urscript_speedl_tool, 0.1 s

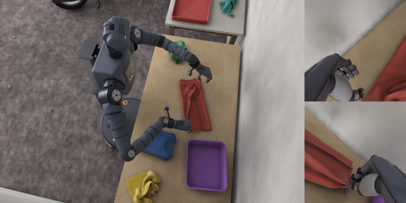R 209 1551 585, 41 91 0, 91 -41 1, 0, tips 13 41 125, 21 50 126, 2 50 125, -13 47 122, -28 49 110. L 338 1501 926, 8 100 -3, -94 9 33, 33, tips 15 -23 124, 21 -71 126, 4 -70 125, -12 -71 122, -27 -73 109. Base. Camera 2382, -2 89 45, 100 2 0

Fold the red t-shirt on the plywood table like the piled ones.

speedl(in_tool([-0.004, -0.019, 0.012, 0.06, 0.02, 0.00]), a=5) # right
rq_move(255) # right
set_thumb([0.000, 0.000, 0.000]) # right
set_index([0.000, 0.000, 0.000]) # right
set_middle([0.000, 0.000, 0.000]) # right
set_ring([0.000, 0.000, 0.000]) # right
set_little([0.000, 0.000, 0.000]) # right
speedl(in_tool([0.000, 0.000, 0.000, 0.00, 0.00, 0.00]), a=5) # left
rq_move(169) # left
set_thumb([0.000, 0.000, 0.000]) # left
set_index([0.000, 0.000, 0.000]) # left
set_middle([0.000, 0.000, 0.000]) # left
set_ring([0.000, 0.000, 0.000]) # left
set_little([0.000, 0.000, 0.000]) # left
set_base([0.000, 0.000, 0.00])
